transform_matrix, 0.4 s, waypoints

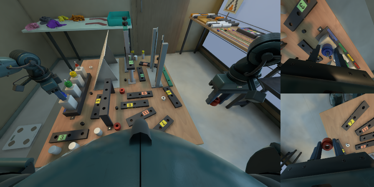R 336 -300 230, 1 0 -100, -1 100 0, 35. L 430 417 149, 1 0 -100, 73 69 1, 46. Base. Head 0 50. Camera 106 0 549, 64 0 -77, 0 -100 0
right matrix: -1.000 -0.008 0.005 0.336 -0.008 1.000 0.004 -0.300 -0.005 0.004 -1.000 0.230; gripper: 0.035
left matrix: -0.688 0.726 0.015 0.430 0.726 0.688 0.004 0.417 -0.007 0.013 -1.000 0.149; gripper: 0.046
base: 0.000 0.000 0.000
head: 0.001 0.873

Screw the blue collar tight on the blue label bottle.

right matrix: -1.000 -0.008 0.006 0.336 -0.008 1.000 0.005 -0.300 -0.006 0.005 -1.000 0.230; gripper: 0.000
left matrix: -0.599 0.801 0.015 0.429 0.801 0.599 0.000 0.419 -0.010 0.012 -1.000 0.150; gripper: 0.006
head: 0.001 0.872
